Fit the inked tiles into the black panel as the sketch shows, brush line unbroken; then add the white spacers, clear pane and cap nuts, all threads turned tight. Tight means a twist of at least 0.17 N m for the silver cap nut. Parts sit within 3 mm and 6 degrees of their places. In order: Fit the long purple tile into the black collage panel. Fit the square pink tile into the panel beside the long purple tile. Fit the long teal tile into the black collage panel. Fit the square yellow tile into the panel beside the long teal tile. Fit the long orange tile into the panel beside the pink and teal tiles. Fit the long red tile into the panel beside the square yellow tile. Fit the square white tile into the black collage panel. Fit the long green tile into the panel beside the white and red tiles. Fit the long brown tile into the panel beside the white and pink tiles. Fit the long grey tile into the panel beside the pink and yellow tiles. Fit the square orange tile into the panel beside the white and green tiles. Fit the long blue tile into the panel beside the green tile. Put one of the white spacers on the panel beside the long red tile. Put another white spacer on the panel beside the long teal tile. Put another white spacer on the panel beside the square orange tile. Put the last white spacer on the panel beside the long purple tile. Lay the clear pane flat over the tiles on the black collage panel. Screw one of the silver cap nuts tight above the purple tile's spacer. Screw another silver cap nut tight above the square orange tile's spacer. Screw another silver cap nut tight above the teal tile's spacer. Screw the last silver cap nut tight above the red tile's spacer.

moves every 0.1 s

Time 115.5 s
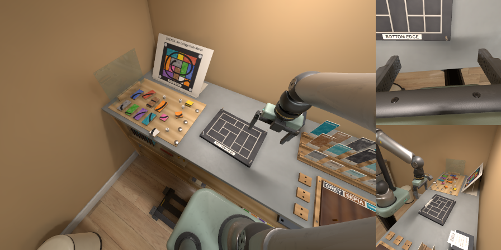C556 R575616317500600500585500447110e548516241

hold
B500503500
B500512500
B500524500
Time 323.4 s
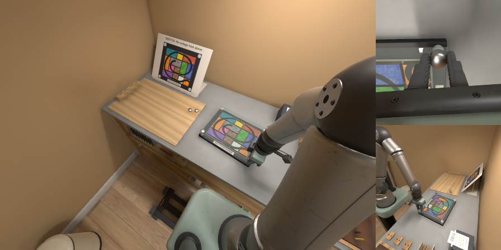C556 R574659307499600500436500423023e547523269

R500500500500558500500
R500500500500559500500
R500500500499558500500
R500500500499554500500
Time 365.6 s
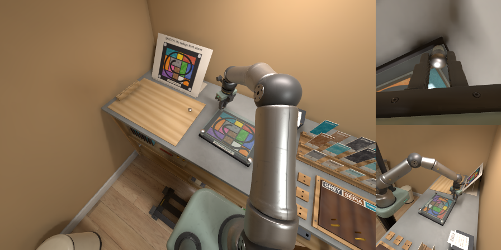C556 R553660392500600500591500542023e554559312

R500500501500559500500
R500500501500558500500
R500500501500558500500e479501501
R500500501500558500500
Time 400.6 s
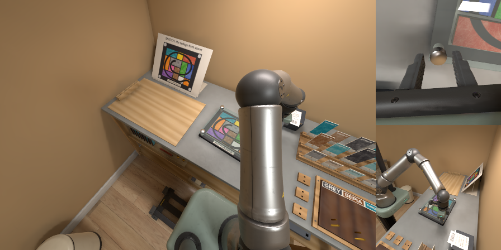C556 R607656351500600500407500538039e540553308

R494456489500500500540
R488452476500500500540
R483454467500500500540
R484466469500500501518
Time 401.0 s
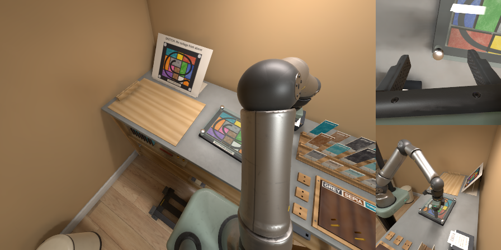C556 R602636341501600501407500538081e534539294

R489479478
R494491490
hold
hold
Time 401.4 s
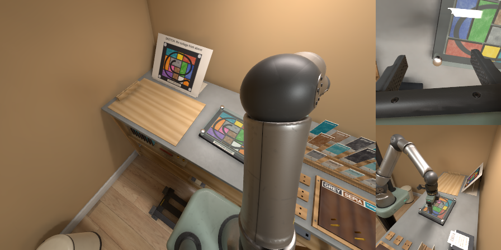C556 R598630335500600500407500538090e532534287

R501500500
hold
hold
hold
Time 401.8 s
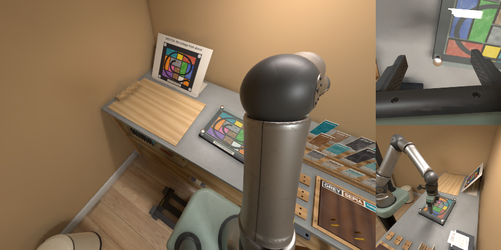C556 R599630335500600500407500538090e532534287

hold
hold
hold
hold
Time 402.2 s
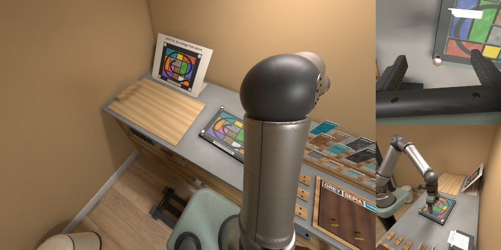C556 R599630335500600500407500538090e532534287

done
